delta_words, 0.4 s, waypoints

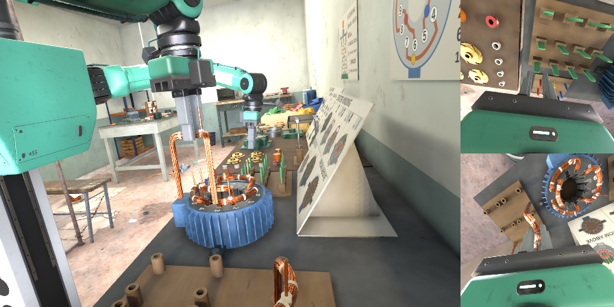R -73 64 453, -1 100 -2, 53 2 85, 13. L 51 199 921, -14 99 3, -23 -1 -97, 21. Base. Camera 1122, -3 23 97, 99 13 0

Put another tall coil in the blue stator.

R left 1 up 28 away 76 tipaway 1 ccw 27 close 13 L right 0 B500500500
